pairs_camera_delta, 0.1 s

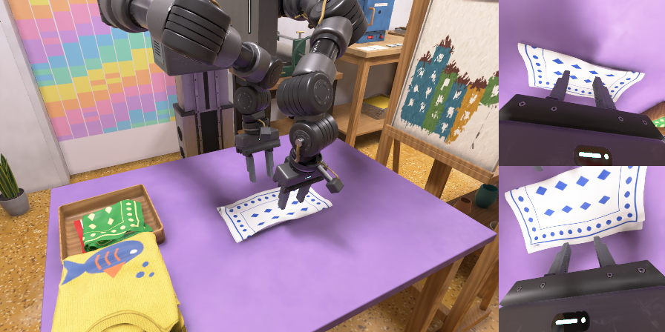R 33 24 857, 12 94 32, -88 25 -40, 44. L 102 83 759, -11 70 70, -88 26 -40, 44. Base. Camera 1335, 0 -85 -52

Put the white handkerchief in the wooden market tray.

R: position x=+4 y=+1 z=+1 rotation rx=-0.4 ry=+1.9 rz=+0.8 | L: position x=-5 y=+3 z=-1 rotation rx=-0.3 ry=+1.1 rz=+1.1 | base forward=+0 left=+0 turn_left=+0.0
